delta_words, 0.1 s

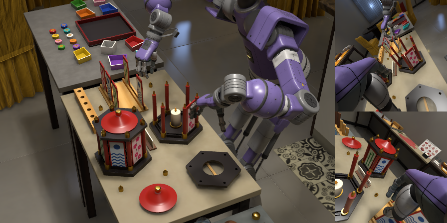R -99 1108 1684, 1 100 0, -66 1 -75, 22, tips 15 28 125, 24 65 125, 7 66 125, -10 40 66. L 124 1047 1291, 0 100 0, 69 0 -72, 96, tips 15 12 123, 21 -106 124, 4 -106 125, -13 -107 122. Base. Camera 1270, -1 61 79, 100 2 0

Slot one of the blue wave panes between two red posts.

R left 15 down 7 away 16 cw 10 open 1t500500500i500500500m499500500r500500500 L right 0 B500500500
